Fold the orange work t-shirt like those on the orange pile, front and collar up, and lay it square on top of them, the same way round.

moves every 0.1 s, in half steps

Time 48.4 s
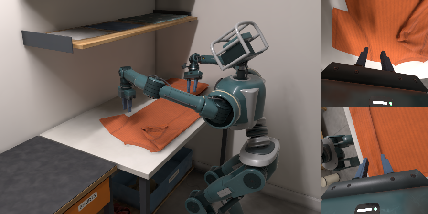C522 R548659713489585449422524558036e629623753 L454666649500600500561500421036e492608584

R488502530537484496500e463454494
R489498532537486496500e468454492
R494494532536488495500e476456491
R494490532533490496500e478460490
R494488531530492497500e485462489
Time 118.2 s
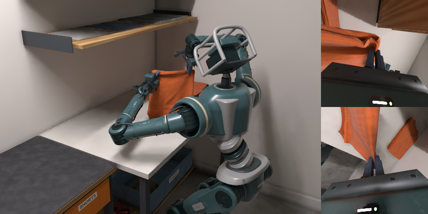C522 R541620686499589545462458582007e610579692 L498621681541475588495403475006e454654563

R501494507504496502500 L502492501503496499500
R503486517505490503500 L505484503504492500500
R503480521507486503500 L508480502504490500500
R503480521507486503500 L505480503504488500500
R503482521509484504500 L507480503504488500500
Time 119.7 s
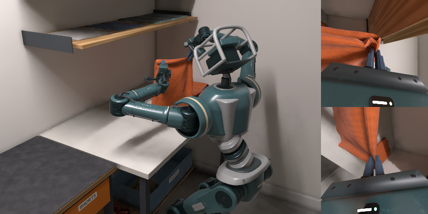C522 R540604705465576555442437552006e627589698 L504605684502468595511406468006e454624575

R495478533508484511500e525516503 L513478506501476503500
R494478532508484511500 L513476506501476503500
R493476534508486511500 L512476508499478502500
R490476535508486511500 L511476510500478500500
R490476535508486511500 L511476510500478500500
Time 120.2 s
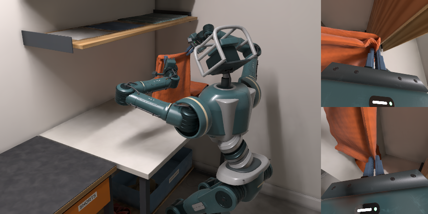C522 R539599714452569554443428540006e632594699 L507600686484469594519406472005e460616586

R490478535508486511500 L512476512497478501500
R490478535506486511500 L512476512496478500500
R488478534506486511500 L512478512496478498500e537464539
R486480533506488510500 L512478512496480498500
R486480531506490510500 L511480514496480498500
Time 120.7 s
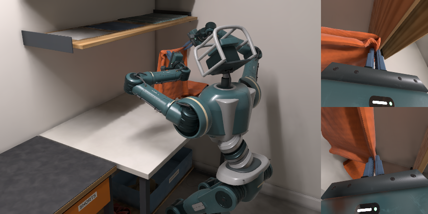C522 R535592724437559551446420527006e634598701 L510593690463472589524405480005e469607598

R484480530506490511500 L509482513496480498500
R486482529504490511500 L508482515495482497500
R486484529505492509500 L508482515495484496500
R485484526505492509500 L509484513495484496500
R484484524505494509500 L509486513495484496500
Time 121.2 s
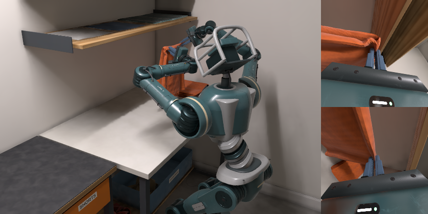C522 R531587732428551547451415519006e633600703 L513588694447477582524403489005e479602607

R486486524505494509500 L509486513498486495500
R488488521503496508500 L507488512498488495500
R493492514502498505500
hold
L498498499
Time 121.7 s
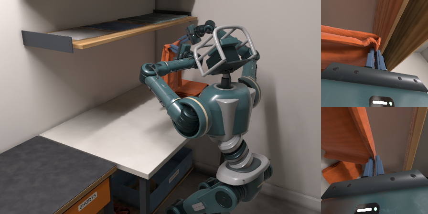C522 R528585736424546545456412516006e632601703 L514586696440481578521403492005e485600611

hold
R500500500
hold
hold
hold
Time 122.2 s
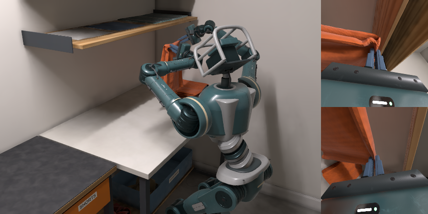C522 R528585736424546545456412516006e632601703 L514586697440481578521403492005e485600611

hold
hold
hold
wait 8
B501499499
B502498499
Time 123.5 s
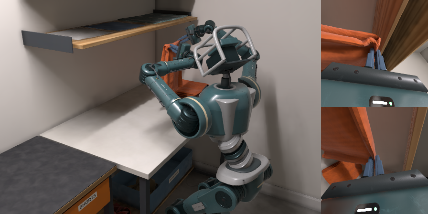C522 R529585737424546546456412516006e632601704 L514586697440481578521403492005e485600611

hold
hold
B501499499
B502498498
B503498498
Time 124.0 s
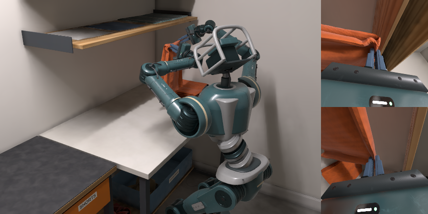C522 R529585738424546546456412516006e633601704 L515586698441481578521403492005e485600613

B503498498
B504497498
B504496498
B505495497
B506495496
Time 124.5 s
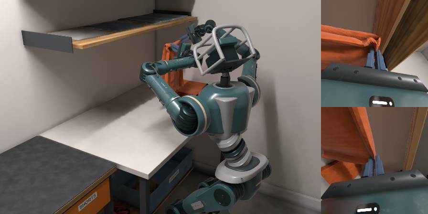C522 R530585742425546547456412516006e633601707 L515586702441481579521403492005e485600616

B506495496
B506495496
B507494496
B507494496
B508494496
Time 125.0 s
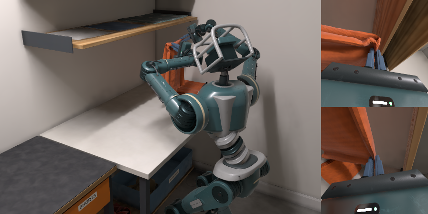C522 R532585747425546548456412517006e635601711 L517586708442481579521403491005e486600623

B508494495
B508493495
B508493495
B508493495
B508493495
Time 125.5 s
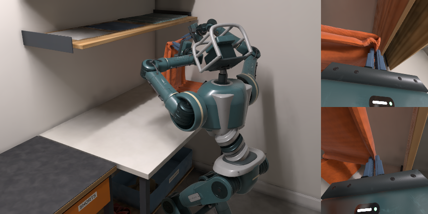C522 R535585754426546549456412518006e637601715 L519586715444481581521403491005e486600630

B508493495
B508493495
B508494496
B507494496
B507494496
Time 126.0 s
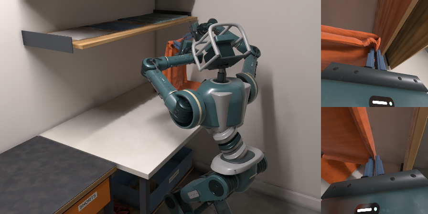C522 R537585760427546550457412519006e639601720 L520586721445481582521403491005e486600637

B507494496
B506495496
B506495496
B505495497
B505496497
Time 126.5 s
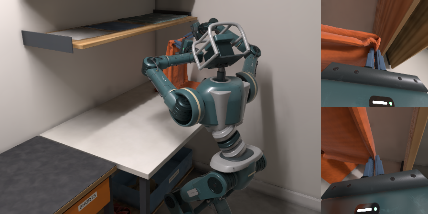C522 R540585765428546551457412519006e640601724 L522586727447481582520403490005e487600643

B504497497
B504497498
B503497498
hold
B501499499
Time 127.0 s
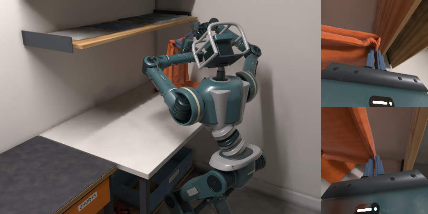C522 R541585767428546552457412520006e641601725 L523586729447481583520403490005e487600646

hold
hold
hold
hold
R500500500
hold
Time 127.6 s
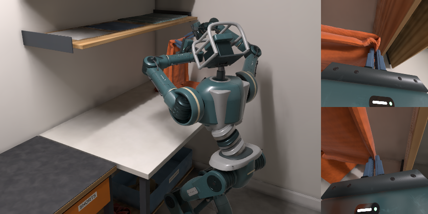C522 R541585767428546552457412520006e641601725 L523586729447481583520403490005e487600647

hold
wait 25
R499500502503500504500 L497500501
R496502505504502506500 L495500502
R495502506505502509500 L494502504498500499500
R493502506505502509500 L491502505
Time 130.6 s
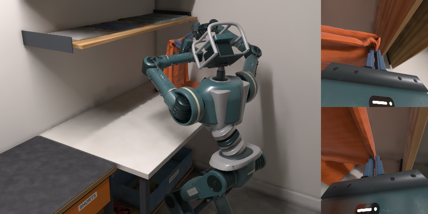C522 R540585768427542554461410518006e642603726 L522586730447481583520402491005e486601646

R492502507506502511500 L490502506499500497500
R489502510507502512500 L487502509
R486504511508504515500 L486502511499502497500
R486502511508504515500 L484504510
R483504512510504516500 L482504514
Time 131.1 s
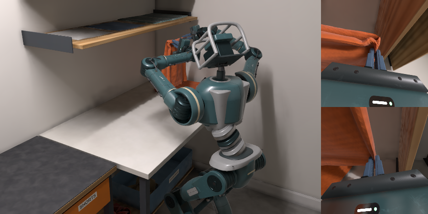C522 R537586771424530558472405513006e643606727 L519587732448483583518402491005e484602646

R482504516509504518500 L479502517498500499500
R477504520511506519500 L474504519497502496500
R471504524510506520500 L469504523
R462506529511506519500 L460506530500502500500
R459506536509508518500 L452506537500504500500
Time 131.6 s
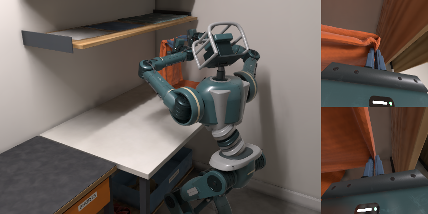C522 R531587776423513563488401506006e640609729 L512588738448485584516402492005e481605645

R455506539510510516500 L447506542e482512491
R452506541509512513500 L446506543500506500500e486510493
R451504543507510512500e444502516 L446504545500506500500e486512493
R451504543505510509500 L444504544500504500500
R455502543504508506500 L446504545500504500500
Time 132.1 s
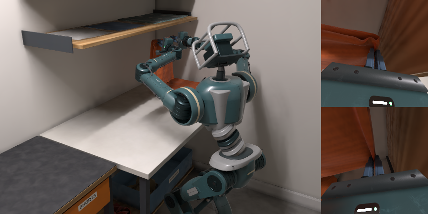C522 R516589788429498571502400499006e626610734 L496590751452485586515401492005e477609644

R455502543503508504500 L448502544500504500500
R454500540502508501500 L449500542500504500500
R455500539500506500500 L450500541500504500500
R458500538500506500500 L453500540
R461502537 L458502538500504500500
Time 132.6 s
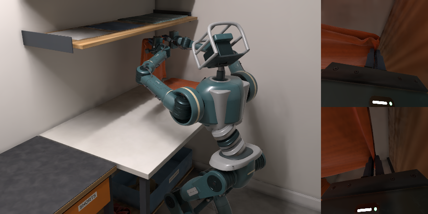C522 R503589799434497575503400498006e609610734 L481590763455486588515401491005e478612646

R461500535502504501500 L459502536
R463500531502504501500 L461500532e517500510
R467500529500504500500 L464498529502502501500
R472498527499504502500 L469498528
R476498524 L473500525
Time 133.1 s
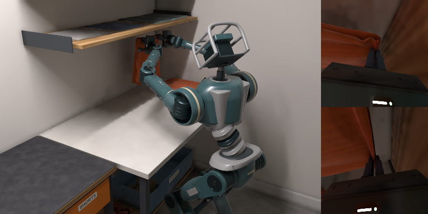C522 R493589807436497577503400498006e593610732 L471591772457485589515402490005e483614650

R478498523502502501500 L477498520
R481498517 L482498516500502500500
R485500513500502500500 L485500513
R492500507 L492498507
R498498504 L499498502
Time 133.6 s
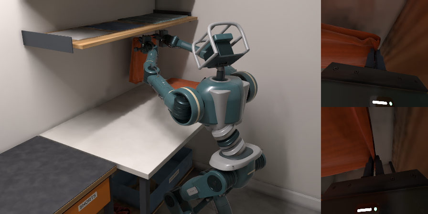C522 R488590812437497578503400498006e584611728 L466591776458485589514402490005e488614653

hold
hold
hold
hold
hold
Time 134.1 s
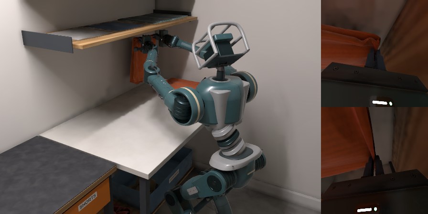C522 R488590812437497578503400498006e584611728 L466590776457485589514402490005e488614653

hold
B500498500
B502494500
B504489501
B505483502
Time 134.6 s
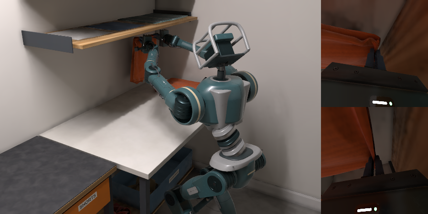C522 R490589814437497578503400498006e585610731 L467590778457485589514402490005e490614655

B507478502
B508474502
B509470502
B510468503
B511466503
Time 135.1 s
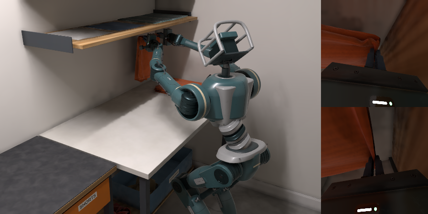C522 R496589826436497577503400498006e592610744 L474590790457485589515402490005e498614667

B511465503
B511465503
B511465503
B510467503
B509470503
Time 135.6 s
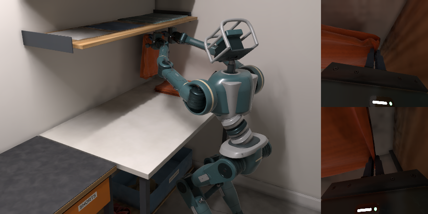C522 R505590842435497576503400498006e602610761 L483591806456485588515402491005e508614683

B508474502
B507478502
B505483501
B504488501
B502493501
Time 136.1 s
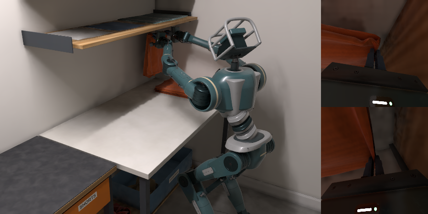C522 R510590851435497576503400498006e607611771 L488590815455485588515402491005e514614693

hold
hold
hold
hold
hold
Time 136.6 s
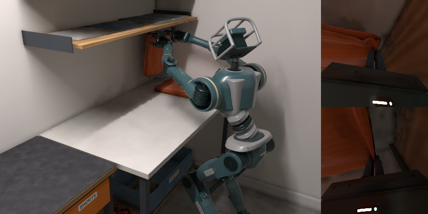C522 R510590851435497576503400498006e607611771 L488590815455485588515402491005e514614693

hold
R500500500
hold
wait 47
R504510495499500497500 L504512495499500497500
R511522492 L509524491496498494500
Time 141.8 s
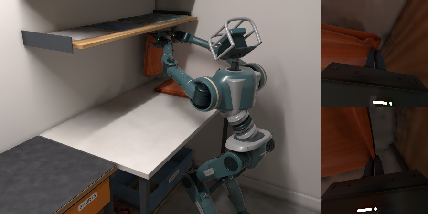C522 R510591851435498576502400499006e609611772 L489591815455486588514401491005e513615693

R514532489497502496500 L512532488494498493500
R515536487496502494500 L517536488493498492500
R518538486495500491500 L517538483494498490500
R520542485495500491500 L521540483493500488500
R523542484495500491500 L521540483493498488500
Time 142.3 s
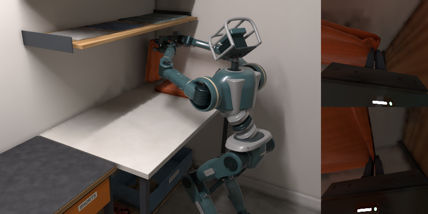C522 R515600847435504576496400502006e618613776 L493601811453495588505400497005e508618689

R523542484495500491500 L523540484493498488500
R522538486494500493500 L522536486494498489500
R520534485494500493500 L522534486494498489500
R519530487494500493500 L519530487494500490500
R518524491496500494500 L517524488494500493500
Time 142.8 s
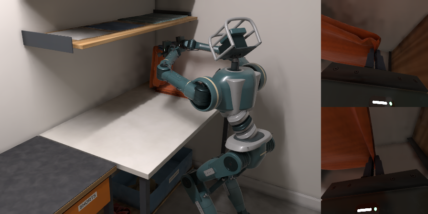C522 R521610843436513575488401507006e627615778 L499611807451505587495400503005e505621688

R509514495 L510512494e497496496
hold
R500500500
hold
L500500500
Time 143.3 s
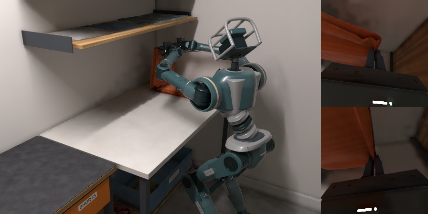C522 R522612843436514575487401508006e629616779 L500613806451507587493400504005e504620688

hold
hold
hold
hold
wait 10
R497500501 L498500499 B499501499
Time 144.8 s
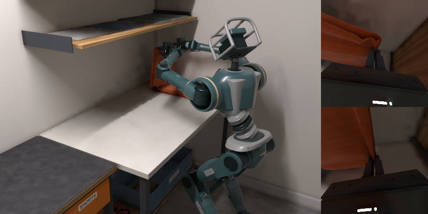C522 R522612843436514575487401507006e628616779 L500613806451507587493400504005e504620688

R492500503 L495500502501498498500 B498503497
R489500506500498500500 L490500502 B497505495
R485498508 L489500504500496500500 B495507493
R481500511501498498500 L486500507 B494509491
R480498510500496500500 L483498508500496500500 B493510489
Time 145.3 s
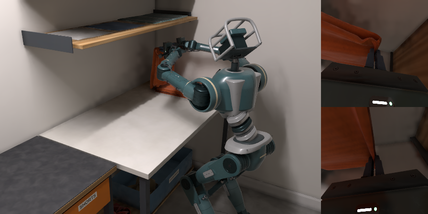C522 R522612843436514576487401508006e626616774 L500613806451507587493400504005e506620687

R476500513500494500500 L479500508500494500500 B492511488
R473500514500494500500 L482500509500494500500 B492512487
R473498514500496500500 L481500509500494500500 B492512487
R473500514500496500500 L479500508 B492512487
R474500512500496500500 L481500509500496500500 B491512487
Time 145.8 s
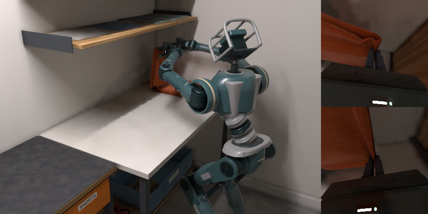C522 R522612843436515575487401508006e621616764 L500613806451507587493400504005e508621686

R476500513500496500500 L481498507500494500500 B492512487
R477498511500496500500 L483498508500494500500 B493511488
R480500510500496500500 L485500508 B494509490
R484500510 L487500505500498500500 B494508492
R488498507500498500500 L489500504500498500500 B495506493
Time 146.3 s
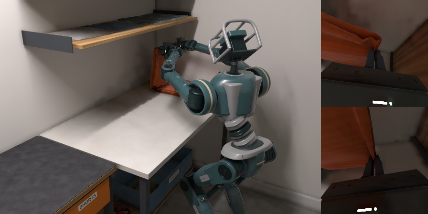C522 R522612843436515576487401508006e615616754 L500613806451507587493400504005e511621686

R489498504 L495500502500498500500 B497504495
R497500505 L499500502 B499502498
hold
hold
hold
R500500500 L500500500
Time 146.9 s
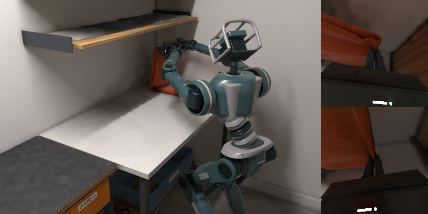C522 R522612843436515576487401508006e612617752 L501613806451507587493400504005e512621686

hold
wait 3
R509510495499500497500 L510510494499498497500
R518520491498498495500 L517520488496498494500
R525524490496498494500 L522524486495496491500
R525528485495500491500 L523526484494496490500
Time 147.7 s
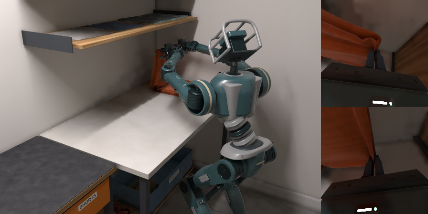C522 R525616841436518575484402510006e619617754 L504617804450511586489401506005e511622685

R527530484494500490500 L527530484494498490490
R530532483494498490500 L527534484494498490500
R531536481492498489500 L531536481492496489500
R533538482493500488500 L532536480492496489500
R534538480493500488500 L534538480493498488500
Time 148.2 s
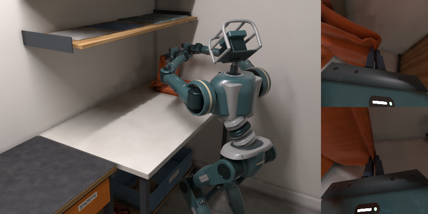C522 R533625836438529573474405515006e631617756 L512626799449521584480403512005e510625685

R534540479493500488500 L534540480493498488500
R537540478491500487500 L536540479491496487500
R537540478491500487500 L537538478491498487500
R536540479492500485500 L537538478491498487500e502506501
R534540479492500485500 L534540479491498487500
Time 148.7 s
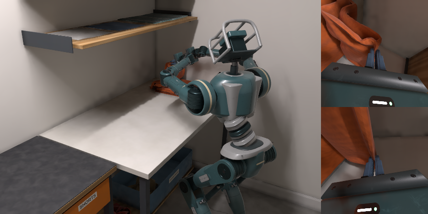C522 R543636830442542570462410522006e642617756 L522637793451533580468407519005e510628686

R534538479491500487500 L534538479491498487500
R534536479491500487500 L534538479491498487500
R534534480493500488500 L534536480491498487500
R533534482493500488500 L533532482491498487500
R528532482493500488500 L530530483492498489500
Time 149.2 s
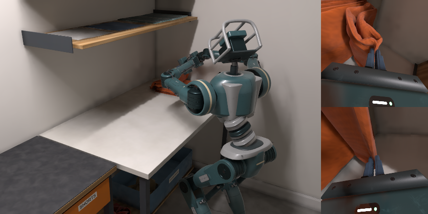C522 R552645825447552567453416528006e649618756 L530646788454545577458413525005e512632686

R526528483494500490500 L527530484492498489500
R524526487494500490500 L522526486494498490500
R521522488494500493500e512494497 L521520488494498493500
R511512492497500496500 L512514493496498494500
R505504498499500497500
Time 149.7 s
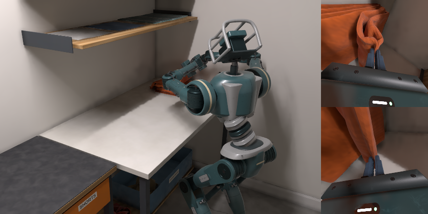C522 R558652821452560564446422532006e654618755 L537653785456553573450419529005e514635687

hold
hold
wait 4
L501498498
hold
hold
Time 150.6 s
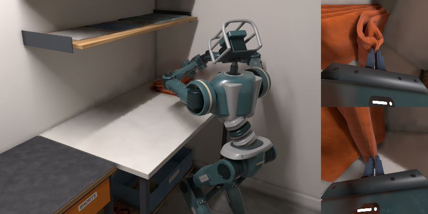C522 R558652821452560564445423532006e653618755 L537653784456553572450419529005e514635687

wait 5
R506508496497500496500 L504508495497500496500
R511514490495500496500 L511514490495500496500
R517518488496500494500 L517518488494498493500
R519520487494498493500 L519520487494498493500
R522522486494498493490 L519522487493498492500
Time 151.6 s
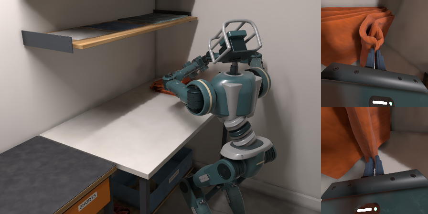C522 R562656819454564562442426534006e656618755 L540656782458558570446422532005e514636687

R523524484494500490500 L522524486494498490500
R525524485494500490500 L526524483492498489500
R525524485494500490500 L527524484492498489500
R527524484494500490500 L527524484492498489500
R526524483492498489500 L527526484492498489500
